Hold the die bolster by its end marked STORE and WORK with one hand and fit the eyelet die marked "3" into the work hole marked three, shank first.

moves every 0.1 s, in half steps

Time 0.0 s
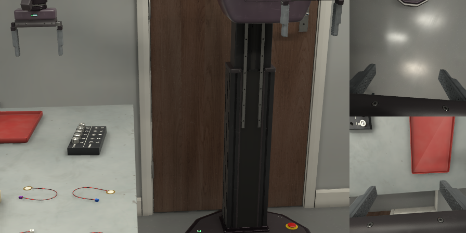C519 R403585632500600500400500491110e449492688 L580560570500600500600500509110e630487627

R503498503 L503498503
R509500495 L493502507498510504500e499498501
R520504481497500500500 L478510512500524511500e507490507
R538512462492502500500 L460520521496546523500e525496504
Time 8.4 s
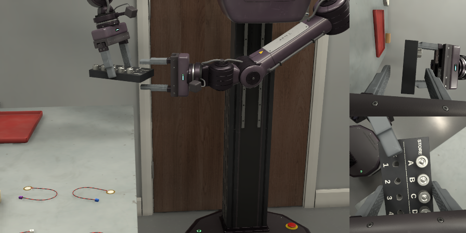C519 R464594612524597489457500409080e449492689 L477593609400500509500400500060e610556626

L503498503
hold
hold
L503496503500500500460
L503496503500500500460
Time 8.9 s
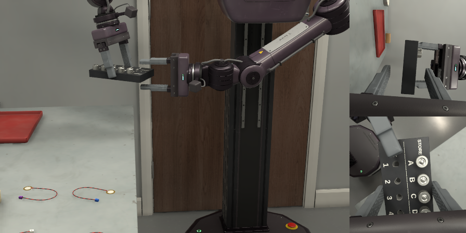C519 R464594612524597489457500409080e449492689 L477593609400500509500400500060e610556626

L503496503499500499460
L503498503497500500460
L503498503499500501460
hold
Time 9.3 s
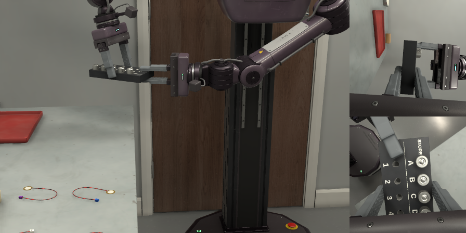C519 R463594612523597489457500409080e449492689 L477593609400500509500400500020e610555626

hold
hold
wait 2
R503498503500500500520
hold
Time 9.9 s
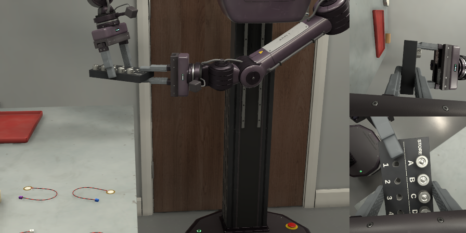C519 R464594612523597489458500409080e449492689 L477594609400500509500400500020e610556626

hold
hold
hold
hold
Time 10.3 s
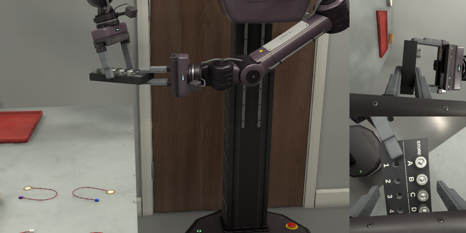C519 R463594612524597489458500409100e449492689 L477595609400503509497400501020e610554626

hold
L503490503
R503496503
R503494503
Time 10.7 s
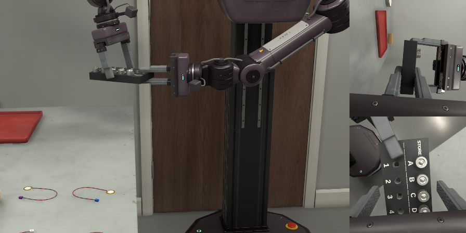C519 R464594612524597489458500409100e449492689 L477594609400503509497400501020e610554626

R503484503
R503468503
R507462499500492506500
R515466489500478511500
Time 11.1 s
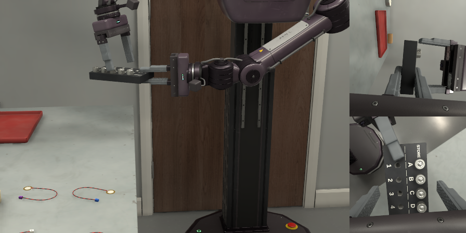C519 R464588611521597490462499408100e450490690 L477594609400503509497400501020e610554626

R521478478501462518500
R527492467505450526500
R530500464506446527500
R525502471505456523500
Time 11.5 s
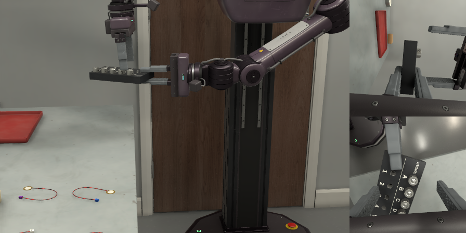C519 R469586604505600498498498400100e449491676 L477594609400503509497400501020e610555626

R518498481504468516500
R511496495501482507500
hold
hold
